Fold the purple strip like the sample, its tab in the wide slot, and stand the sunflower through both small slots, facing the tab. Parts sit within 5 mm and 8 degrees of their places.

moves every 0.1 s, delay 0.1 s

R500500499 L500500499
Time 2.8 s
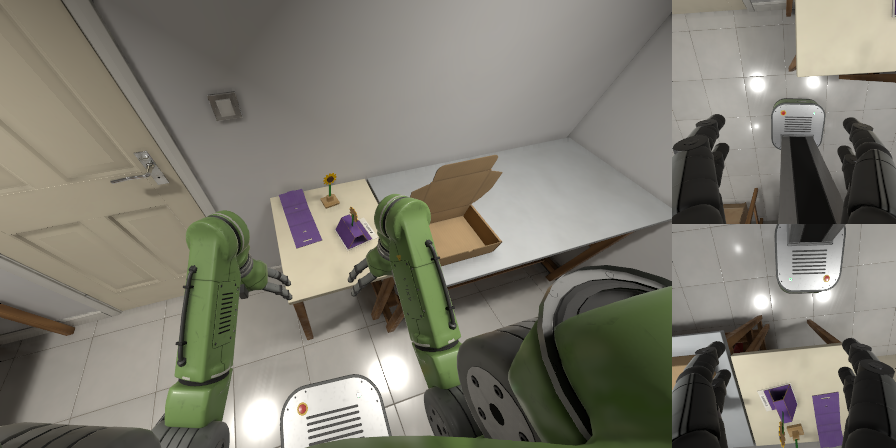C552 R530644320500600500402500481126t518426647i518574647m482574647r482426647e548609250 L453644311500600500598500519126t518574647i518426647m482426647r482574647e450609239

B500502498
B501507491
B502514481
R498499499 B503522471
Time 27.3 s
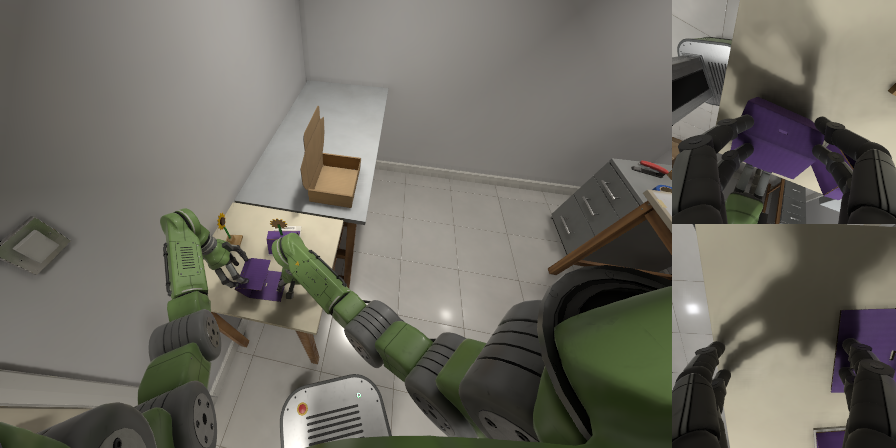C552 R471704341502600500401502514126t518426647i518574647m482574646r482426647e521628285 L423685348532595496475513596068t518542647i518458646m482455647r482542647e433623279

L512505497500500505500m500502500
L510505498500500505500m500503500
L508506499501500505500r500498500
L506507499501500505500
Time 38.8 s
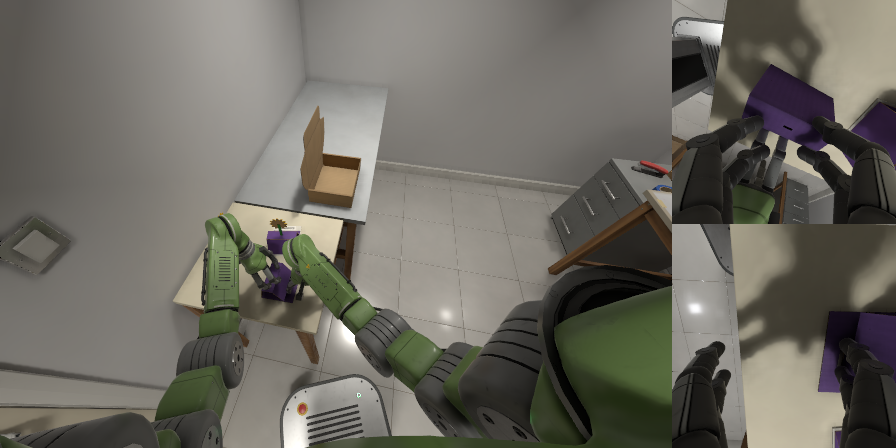C552 R479703340502600500401502514126t518426647i518571647m482570649r482426647e526631281 L449687345533594496475513596053t519539646i518470645m482476644r482524644e444629272

Ri500501500m500504498 Lt499498500i500495502m500490502r500510502
Rm500504498 Lt499500500i500493502m500491501r500509501
Ri500501499m500505498 L503505498500501498500i500492502m500493501r500507501
Ri500502499m500505498 L505507498500501497500t499501500i500491501r500505500
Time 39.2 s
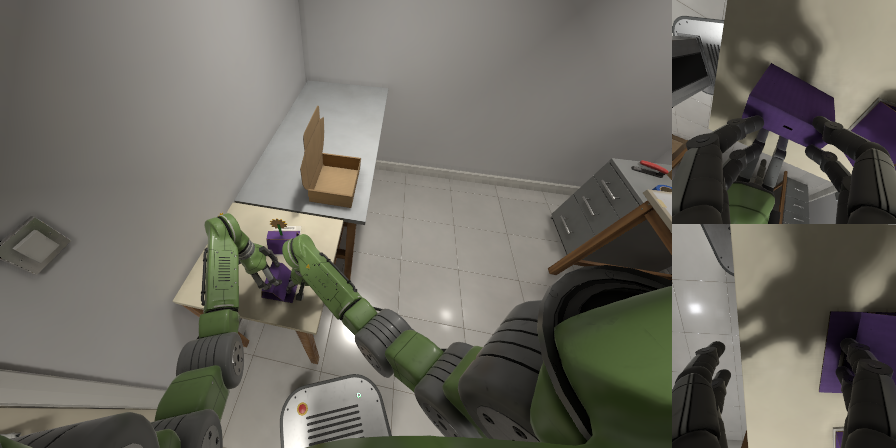C552 R479703340502600500401502514126t518426647i518572647m482571648r482426647e526631281 L449686345533594496475513596053t519539646i518470645m482465646r482535646e443629272

Rm500506498 L505509497i500491502m500497500r500504500
L504511497m500498500
Ri500502500m500506498 L502513497t499502500m500498500
R500505498499500497500m500506498 L502514497i500492502
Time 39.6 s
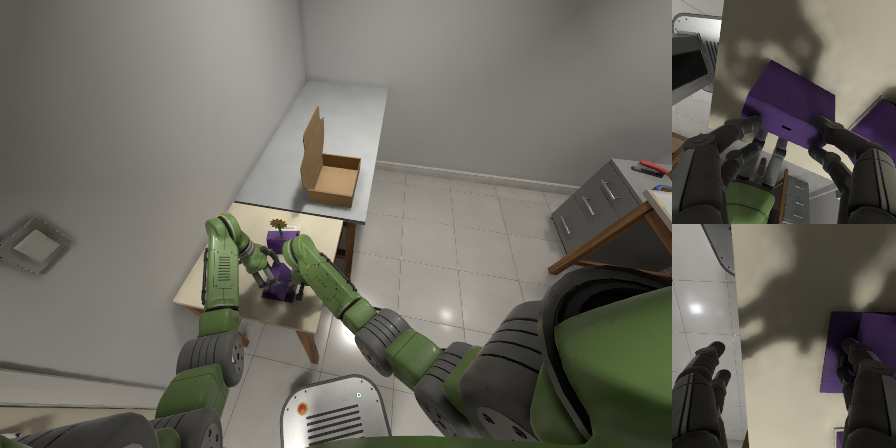C552 R479704340503600500401502514126t518426647i518573647m482572647r482426647e526631282 L450687346534594496475514596055t519539646i518468644m482461646r482538646e443629273

R500504497504500496500m500506498 L502515496i500492503r500503501
R499503496509500496500i500502499m500506497 Lm500499500
R500503493509505496500m500506497 L502514495
R500503489506511496500m500506497
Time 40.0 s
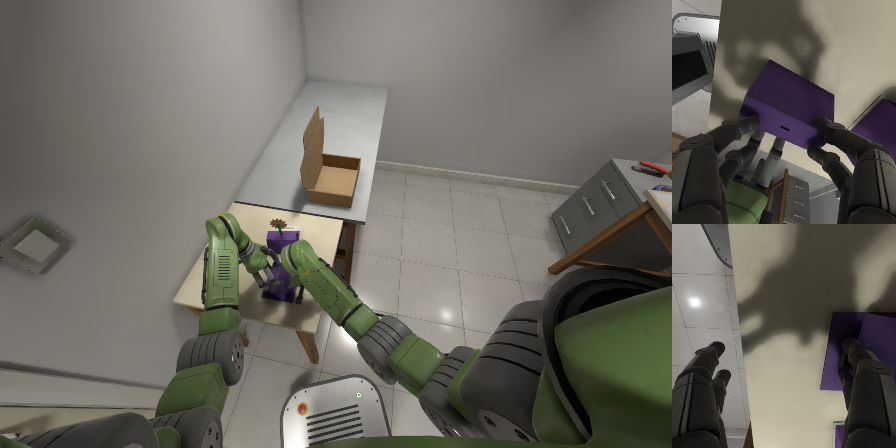C552 R479703340504600508401502516126t518426647i518574647m482574647r482426647e527632279 L450687346534594496476513596059t518541646i518466643m482460647r482536645e443629274

R500503488502515496500
R499504489499516497500m500502500
R499504492495513499500m500497502
R500505495493510500500m500495502
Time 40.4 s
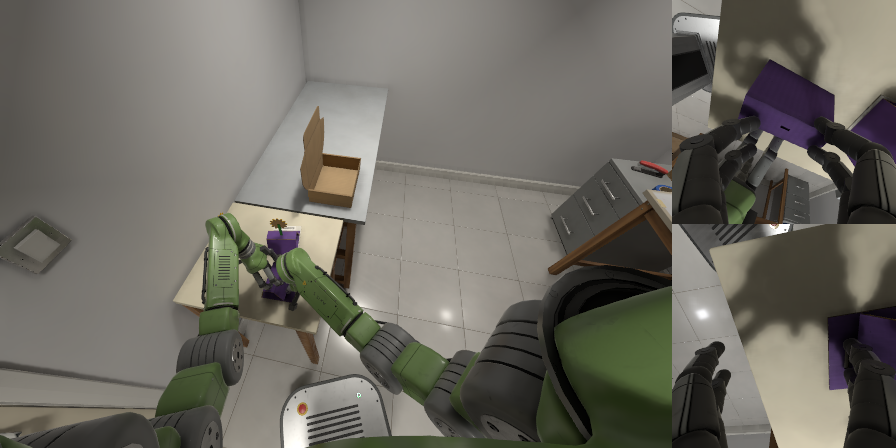C552 R479703335507599509407503537126t518426647i518574646m482579645r482426647e528633276 L450687346535594496476513596058t518541646i518466643m482460647r482537646e443629274

R500505498491506501500i500501500 Lm500499500r500504501
R501505501492503501500i500501500
R501504501494501500500
hold
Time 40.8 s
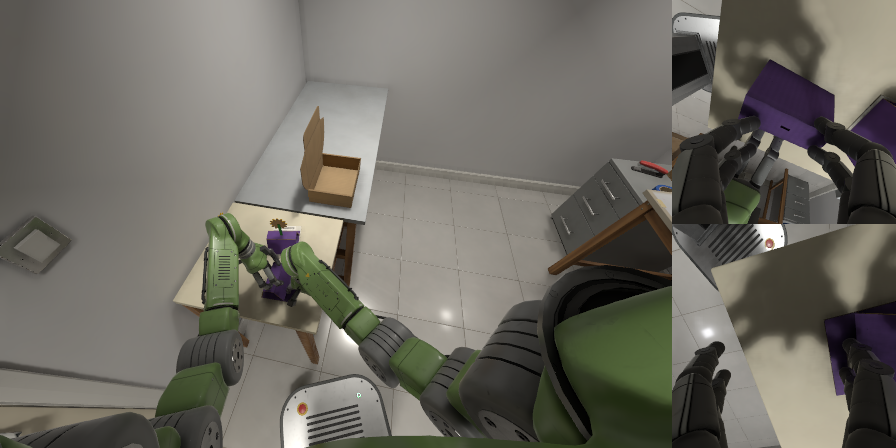C552 R479704335503600499409503542126t518426647i518574647m482575646r482426647e528633278 L450687346535594496476513596059t518541646i518466643m482459647r482537646e443629274

R500503500
Rm500499501
R500503500499500498500
R501503501495500500500
R502502503490499502500m500498500
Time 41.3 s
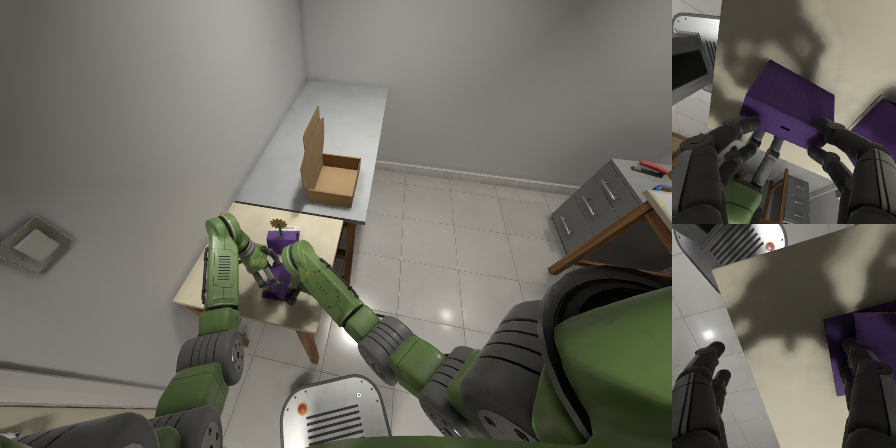C552 R479704335503600498409503542126t518426647i518574647m482575647r482426647e527632279 L450687346535594496476513596059t518541646i518466643m482459647r482536645e443629274

R503502505489495502500
R504503507491491501500m500498501
R505503507496488499500i500499500
R506504507499487498500i500499500
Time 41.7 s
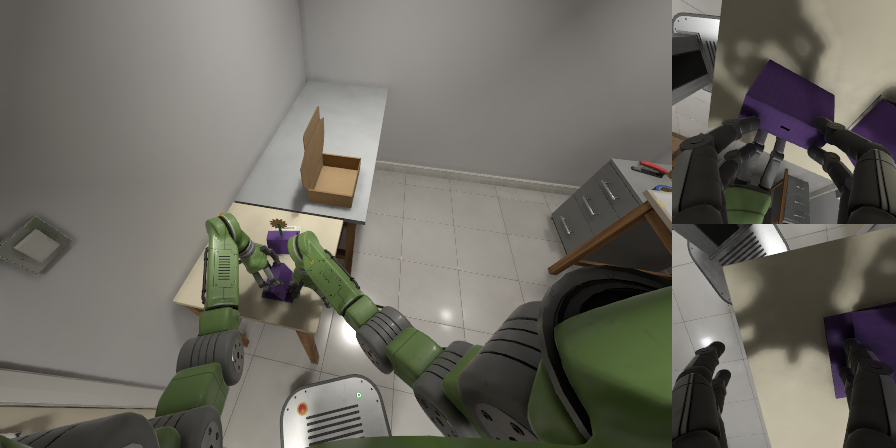C552 R480703337498599487406503533126t518426647i518575647m482574646r482426647e526630284 L450687346535594496476514596059t518541646i518466643m482459647r482537645e443629274

R504505505503489497500
R502505502506492496500m500498501
R501505500507495496500 L502513495
R501505498507498496500 L502512495500500498500
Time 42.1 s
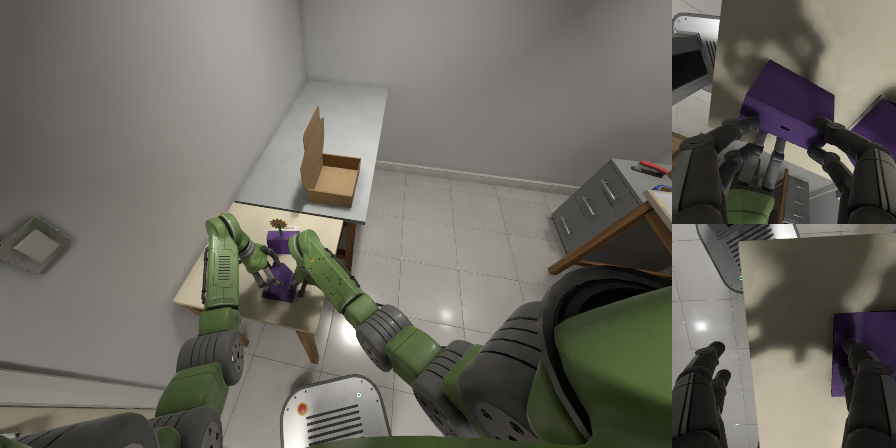C552 R481703339501600492402503521126t518426647i518574647m482575647r482426647e527630283 L450687346535594495476514596059t518541646i518466643m482459647r482536645e443629274

L503509495
R501504498501500497500 L504506495499500497500
Rm500497501 L504504496
R501504499 L503503496500501498500
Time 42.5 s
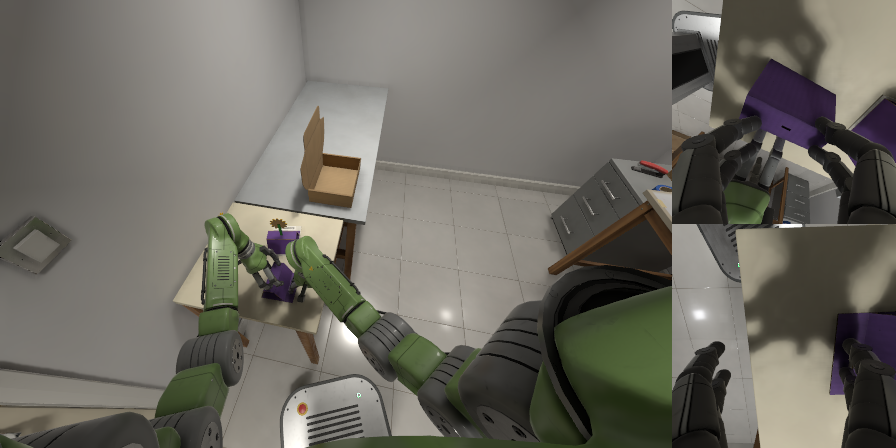C552 R481704338503600499402503520126t518426647i518574646m482574647r482426647e528632280 L451687345536593495476515596058t518542646i518468644m482459647r482538646e443629273

L503503496
L503504497
L502508498
L500512498
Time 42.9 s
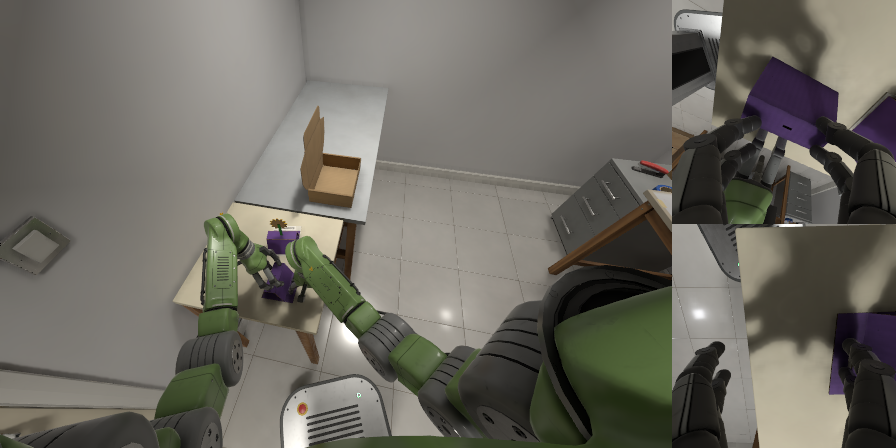C552 R481704338503600500402503519126t518426647i518574647m482574647r482426647e528632279 L451686345537593494477515596060t519543646i518467645m482459647r482539646e443629272

L499513497
L499514497
L500511496
L500507495
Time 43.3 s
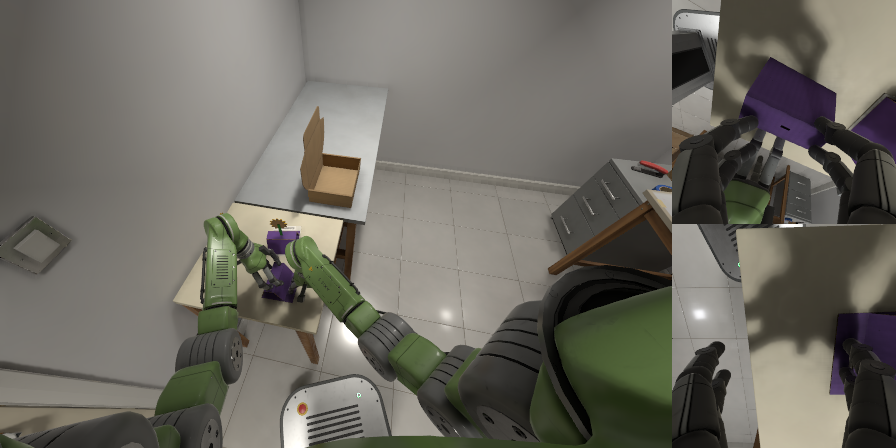C552 R481704339503600500402503519126t518426647i518574646m482574646r482426647e527632280 L450687346537593495477515596062t519541646i518463644m482459647r482537646e442628274

L500503495
L500499496
hold
L500497499t500499500i500497500m500499500r500502500
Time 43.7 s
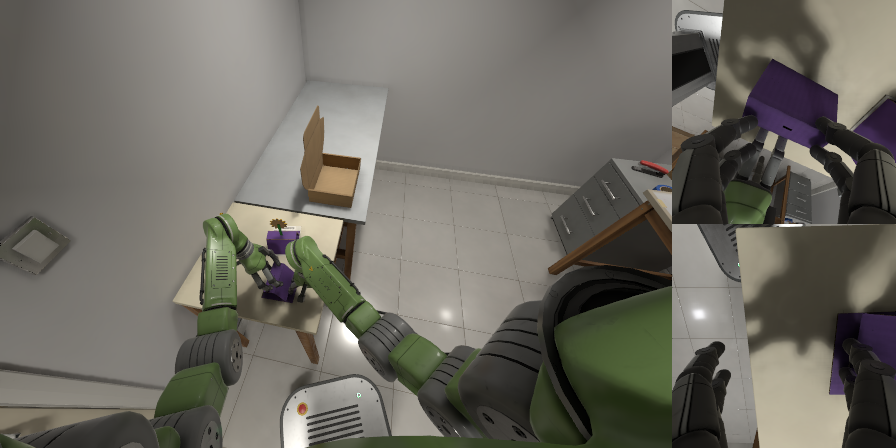C552 R481704338503600499402503519126t518426647i518574646m482574647r482426647e528632279 L450687344537593494477516596065t518543646i518461646m482459647r482540646e443629272

Lt500500501
L500499500
Ri500500501 Li500499500
hold
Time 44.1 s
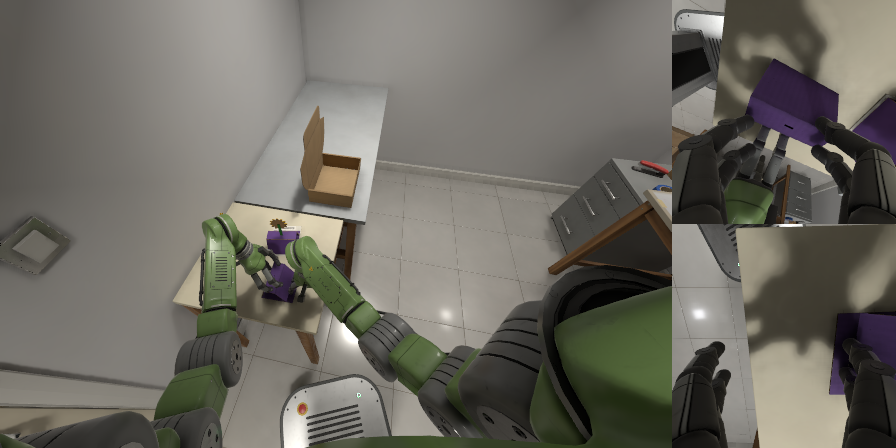C552 R481704338503600499402503519126t518426647i518574646m482574647r482426647e528632279 L450686344538592494477515596067t518542647i518459646m482459646r482541646e443629272

L500500500
L499501501t500500499
hold
hold
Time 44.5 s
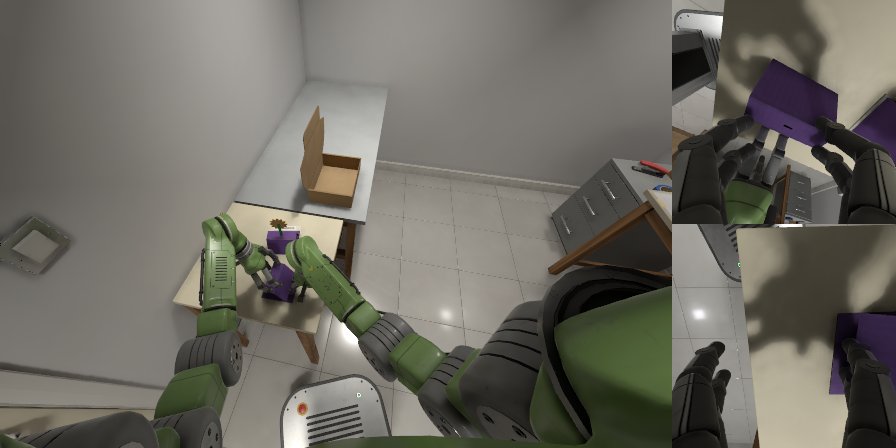C552 R481704338503600499402503519126t518426647i518574647m482574647r482426647e528632279 L450686344538592494477515596068t518542647i518458646m482459646r482541646e442629272

hold
R501495498i500500499 L497486501499494501500t500495500i500505500m500505500r500495500
R502486498500499498500 L493470502499489503500t500489500i500511500m500511500r500489500
R504483498500492499500 L487457507499484505500t500488500i500512500m500512500r500488500
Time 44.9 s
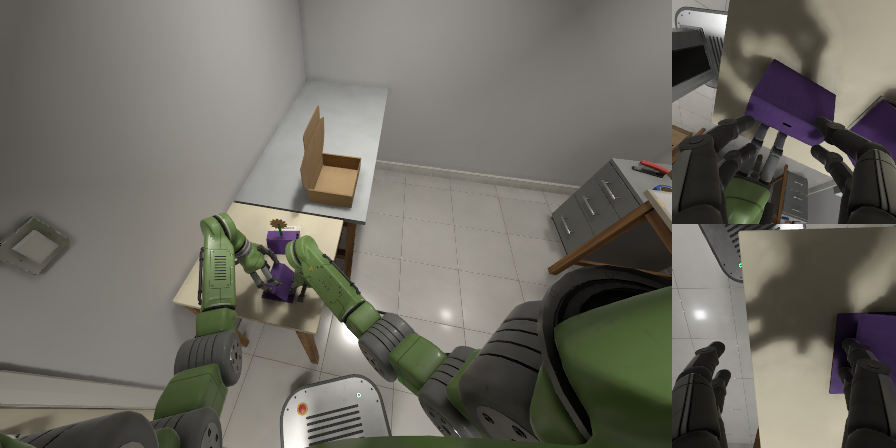C552 R482702338504600499402504519126t518426647i518574647m482573647r482426647e528631279 L449683345537593496472516595063t518539646i518461647m482461647r482539646e443628272

R508486498500485500500m500501500 L482454510498482506500t500498500i500503500m500503500r500497500
R510486498499478501500m500502499 L475454516498480506500t500494499i500509498m500509498r500491498
R509483498499474502500 L470457520498479506500t500497500i500504500m500503500r500497500
R506481499500471502500 L466462524499479506500t500496500i500506499m500506499r500494499
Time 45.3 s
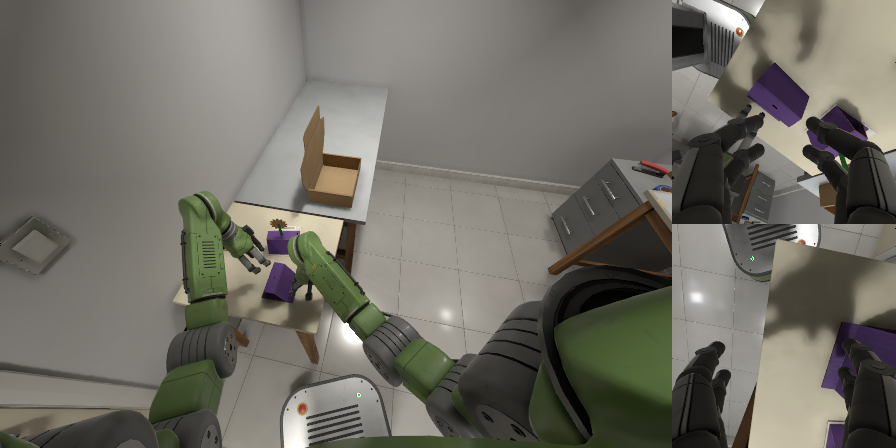C552 R485696337503600499400503496126t518426647i518574646m482573647r482426647e530631277 L441665350530595503447514584043t518530646i518471646m482471646r482529646e441623275

R502481500500471502500 L464467527500479506500t500500501i500500501m500500501r500500501
R499481501500471502500 L462472529500479505500t500498500i500504500m500504500r500496500
R496480501500471502500 L460476530501479505500t500500501i500499501m500499501r500501501
R495480501501471502500 L459481532502477504500
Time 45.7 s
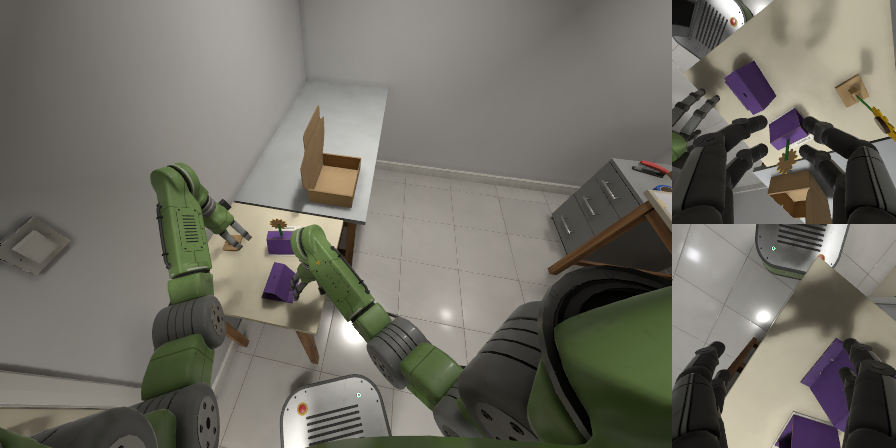C552 R485688337499600500410499456126t518426647i518574646m482574646r482426647e532629276 L425652362521597510424510564037t518527646i518474646m482474646r482526646e435615284

R493481501501471503500 L459486533502476504500t500501500
R493483501501471503500 L460493533503475504500
R492484502501471502500 L463500532504473505500i500499500m500499500r500501500
R493486501502471502500 L472509527505474504500
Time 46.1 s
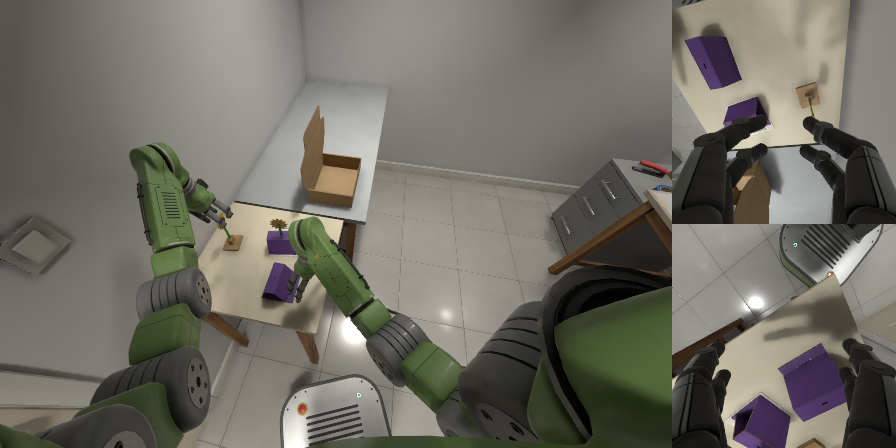C552 R482681338496600501435498424126t518426647i518574646m482574646r482426647e531626276 L408648376511598517406504535039t518528647i518473647m482473647r482527647e429608295

R494488501502471502500 L481514521505477503500
R496492500502473502500 L490516512505482502500
R498495500502477502500 L497513506504487502500
R500497499502484502500 L501508502503493501500
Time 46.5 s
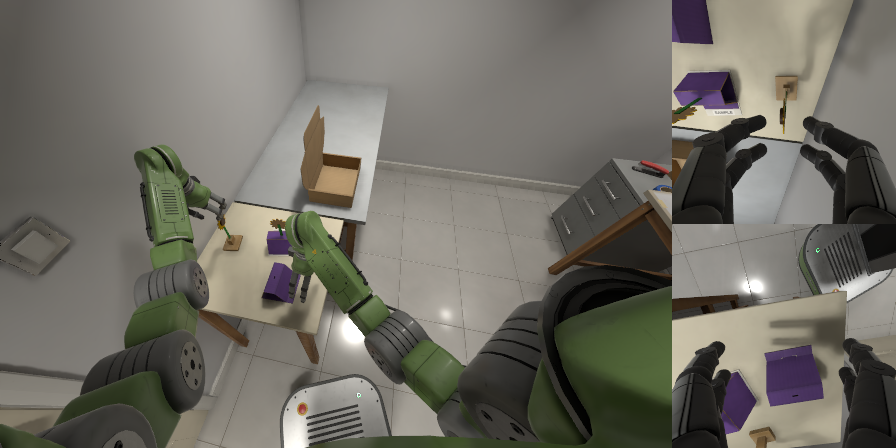C552 R479676339493600501470499405126t518426647i518574646m482574646r482426647e531624277 L400653384501597524400500506040t518528646i518472647m482472647r482528647e427607298

R500498499501490501500 L502503500
R500499500501495501500
R501500500500498500500
hold
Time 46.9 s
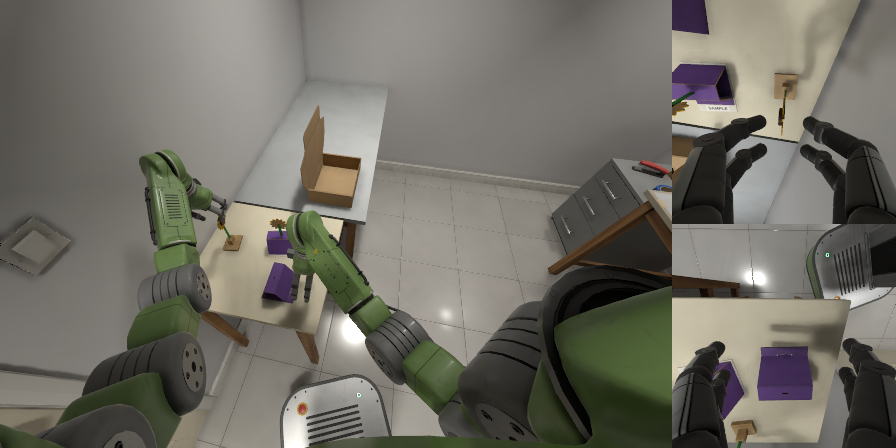C552 R479676339491600501483500401126t518426647i518574646m482574646r482426647e531623277 L400655385500597526400500502040t518528646i518472647m482472647r482528647e427609297

hold
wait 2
L502498498
L502498498
hold
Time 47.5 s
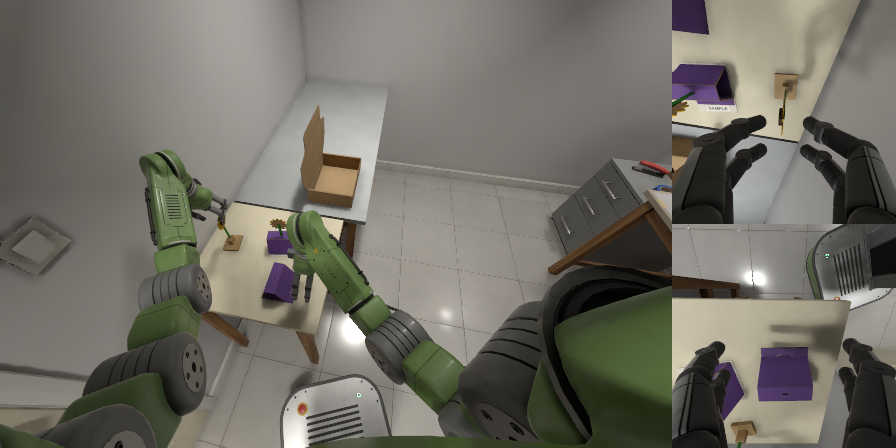C552 R479676339492600501483500402126t518426647i518574646m482574646r482426647e531623277 L401654384500597526400500502040t518528646i518472647m482472647r482528647e428609297

hold
R501500499500507500500 L502495498499506501500t500502500i500497500m500497500r500503500
R501501499499515499500 L504491496498513502500t500508500i500491500m500491500r500509500
R503503498498522498500 L509489493497519503500t500513500i500486500m500486500r500514500
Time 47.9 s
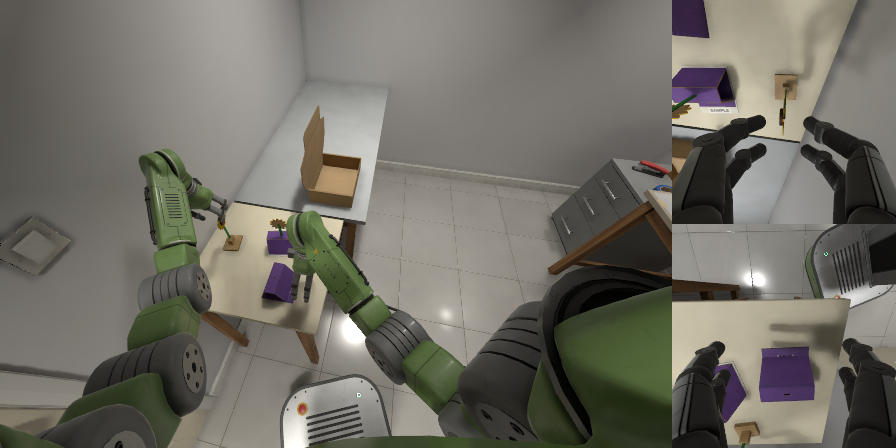C552 R479676339492600501477500403126t518426647i518574646m482574646r482426647e531624277 L401653384500597525400499507043t518530647i518471647m482471647r482529647e427609297

R505506498498525498500 L514491489496523503500t500516500i500483500m500483500r500517500
R508509497498527498500 L519494484496525502500t500517500i500482500m500482500r500518500
R509511497498528498500 L524498480496526502500t500518500i500482500m500482500r500518500
R509513497498528498500 L528503476497526502500t500516500i500482499m500482499r500518499
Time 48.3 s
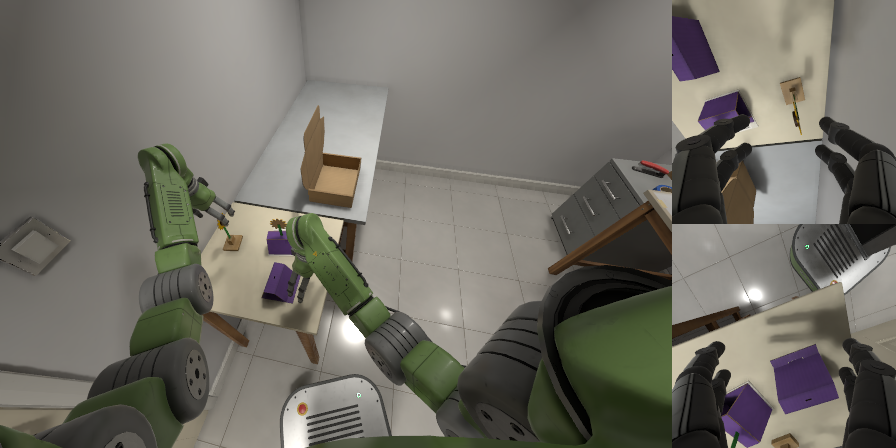C552 R482680338496600500440498420126t518426647i518574646m482574646r482426647e531626276 L408651378505598519410496543089t518553647i518448647m482448647r482552647e430609295

R509515497499528498500 L532507474497526501500t500518499i500482499m500482499r500518499
R509517497499528498500 L534511471497526501500t500511500i500486499m500486499r500514499
R508518497499528498500 L536514470497526501500t500507500
R506518497500528498500 L536518470497526500500t500505500r500503500
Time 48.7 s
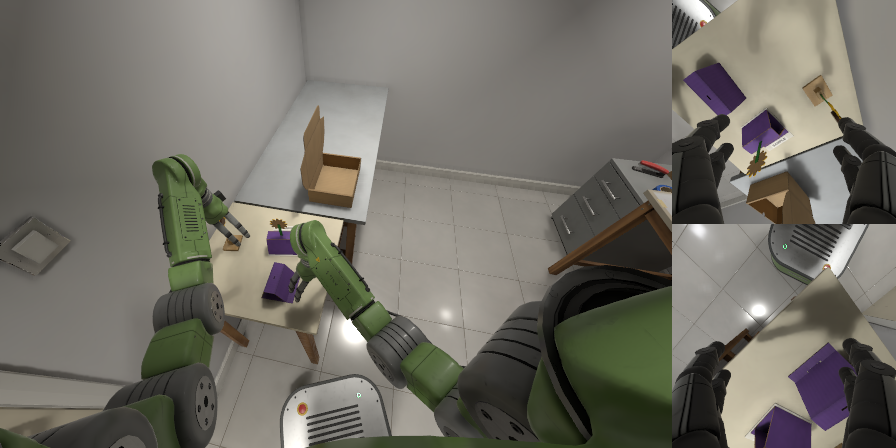C552 R485687337499600500413499450126t518426647i518574646m482574646r482426647e532629276 L421655367509599513431496572125t518570647i518429646m482429646r482571646e436616287

R505518497500528497500 L536520470497526499500t500503500
R502518498500528497500 L535523470498526499500t500501500
R499518499500527498500 L534525471499526499500t500499500
R496517499500526498500 L531528474499526498500
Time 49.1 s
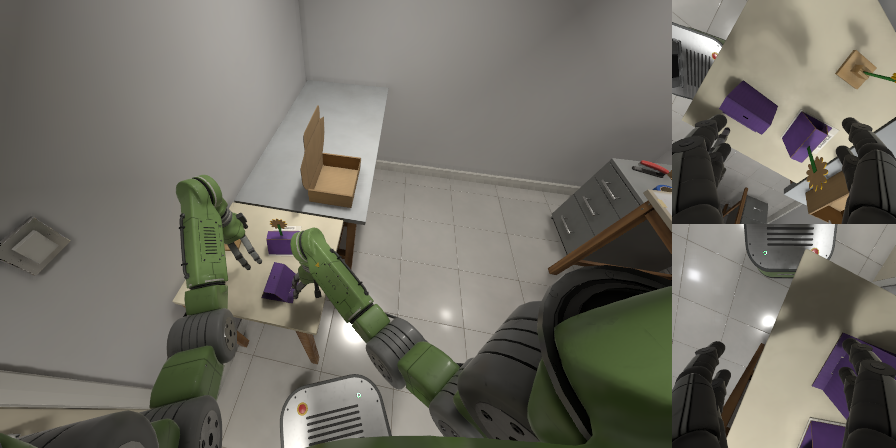C552 R486693337502600499402502483126t518426647i518574646m482574646r482426647e532631276 L434663356512599508458498591126t518573647i518428646m482428646r482572646e441620280

R493515500501525498500 L528529477499526498500
R492511501501521498500 L523530480499525497500
R493509500501515499500 L519530484499524497500
R495509500501508499500 L513528489500522497500
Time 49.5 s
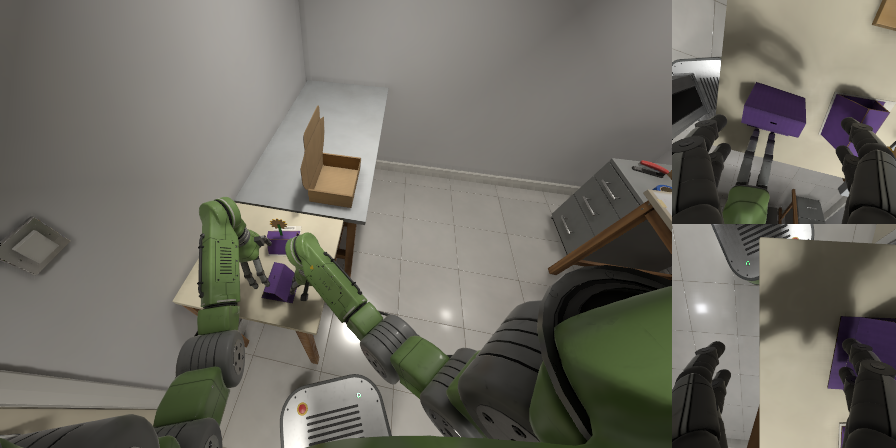C552 R483700337505600499402505517126t518426647i518574646m482574646r482426647e528632278 L445676347517598500497500600126t518572646i518428646m482428646r482572646e445627271

R498511499500503500500 L508523493500518498500
R499511500 L504516496500513498500
R500510499 L502510498500508499500
R501508499
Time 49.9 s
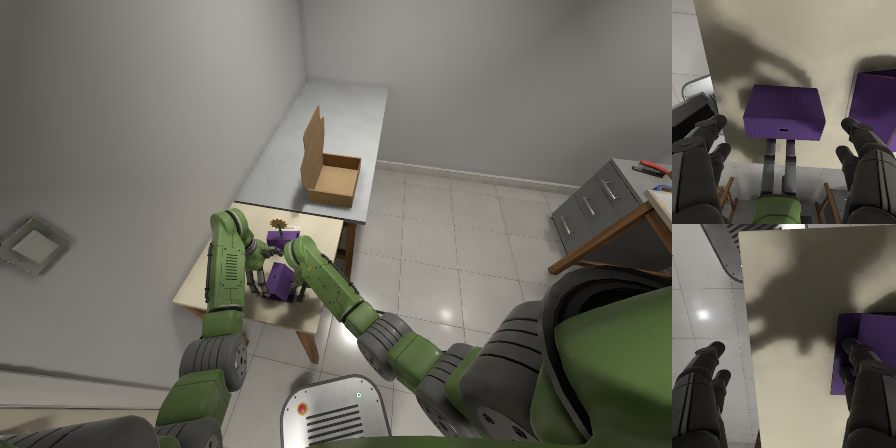C552 R482703338505600499402505520126t518426647i518574646m482574646r482426647e528632279 L447684345520598496517500599126t518572646i518428646m482428646r482572646e446628271

R502508498
R502507498i500498501m500498501 L500499500501500500500
Ri500497502m500496502
Ri500496502
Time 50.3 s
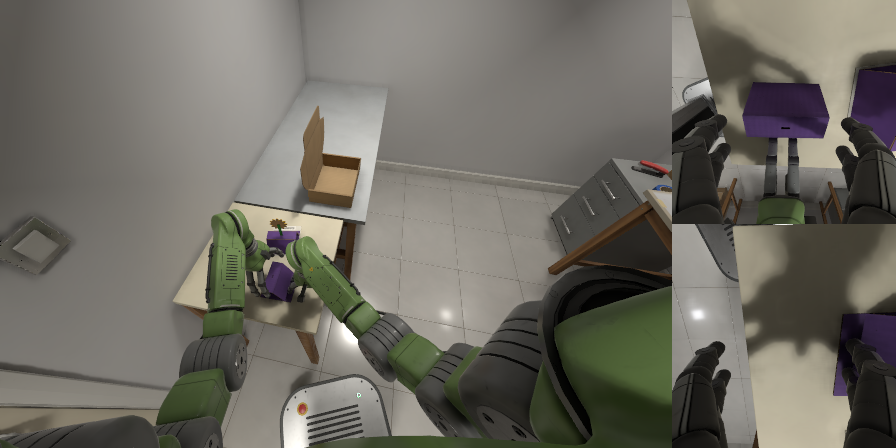C552 R481704338502600500402502520126t518426647i518577645m482577645r482426647e528633279 L447684345520598497518500598126t518572646i518428646m482428646r482572646e445628271

Ri500495503m500494503
Ri500494503
Ri500494503m500493503
Ri500493503m500493503 L500500500
Rm500493503 L499500500
Ri500493503m500492503 L499500500
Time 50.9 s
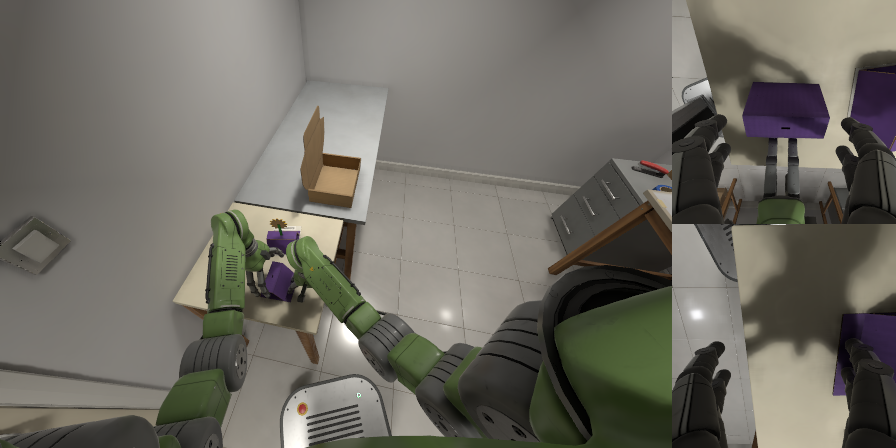C552 R481704338502600500402502519126t518426647i518576646m482576646r482426647e528633279 L447685345520598497518500598126t518572646i518428646m482428646r482572646e445628271

Ri500492503 L500500500
Rm500492503
Ri500492502
Rm500492503
Ri500492502
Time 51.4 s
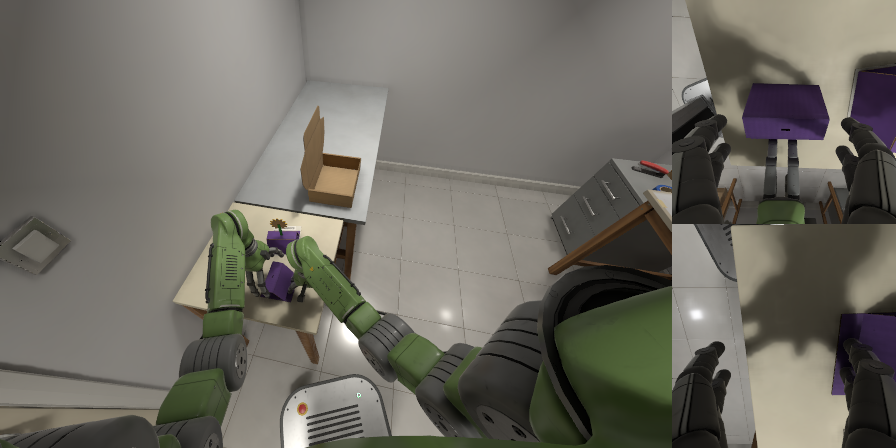C552 R481704338501600500402502519126t518426647i518575646m482575646r482426647e528633279 L447685345520598497518500598126t518572646i518428646m482428646r482572646e445628271

hold
Rm500492503
Ri500493503
hold
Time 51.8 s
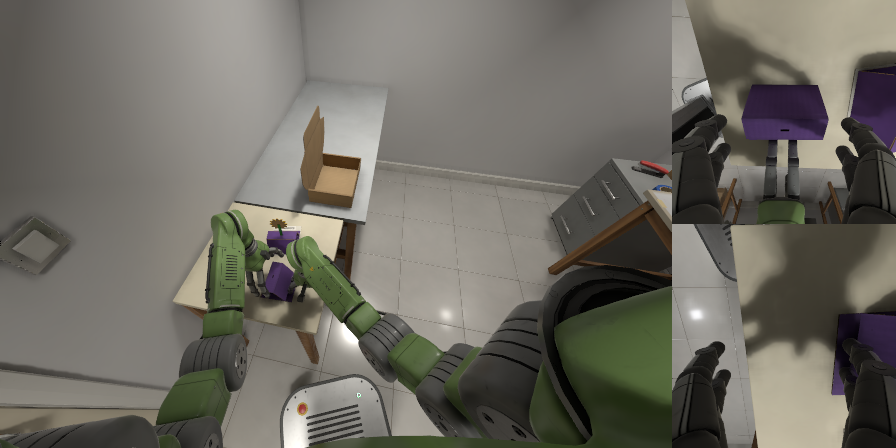C552 R481704339501600500402501520126t518426647i518574646m482575647r482426647e528633279 L447685345520598497518500598126t518572646i518428646m482428646r482572646e445628271

hold
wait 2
Rm500492502
hold
Ri500494503
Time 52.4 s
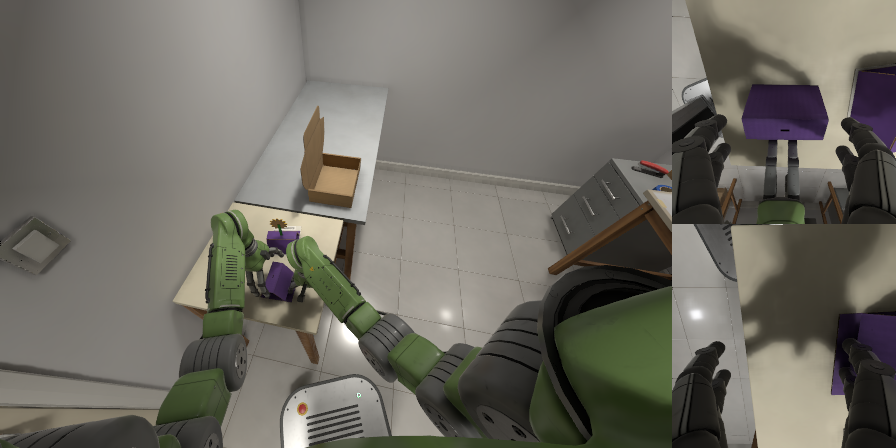C552 R481704339501600500402501519126t518426647i518574647m482574647r482426647e528633279 L447685345520598497518500598126t518572646i518428646m482428646r482572646e445628271

hold
hold
hold
Ri500494502m500494503
hold
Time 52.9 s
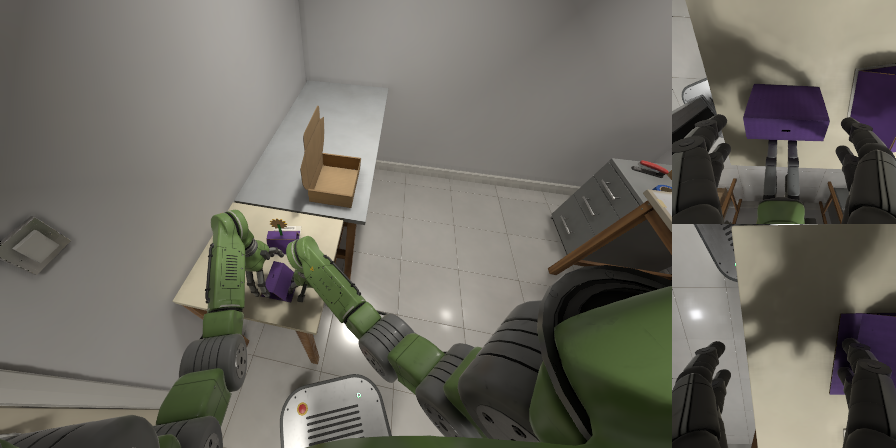C552 R481704339501600500402501519126t518426647i518574647m482573647r482426647e528633279 L447685345520598497518500598126t518572646i518428646m482428646r482572646e445628271

Rm500494503
Rm500495502
L500501500t500499501i500503501m500503501r500498501
L498506501499499499500t500494502i500509503m500509503r500491503
Ri500495501 L497511502499498499500t500497500i500504500m500504500r500496500
L499515501t500497500i500505501m500505501r500495501
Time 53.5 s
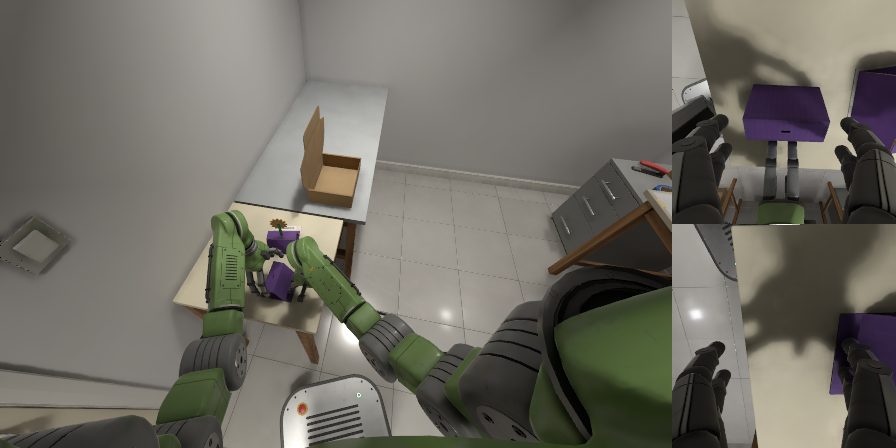C552 R481704339501600500402501519126t518426647i518574647m482573647r482426647e528633279 L447686346520598496518500598123t518570647i518431647m482431647r482569647e445628272

Rm500496502 L501515500t500503499i500497499m500497499r500504499
L502512499t500499500i500502500m500502500r500499500
L501507500t500491502i500515502m500515502r500485502
Rm500496501 L500504500t500498499i500499499m500499499r500500499
